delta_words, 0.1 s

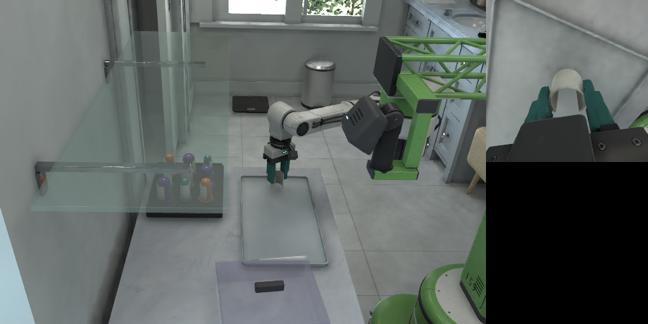R 139 869 1318, -1 100 0, 83 1 55, 43. Base. Camera 929, 1 53 85, 100 -3 0

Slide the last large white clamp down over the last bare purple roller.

R left 30 up 34 near 4 tipaway 0 close 10 B500500500
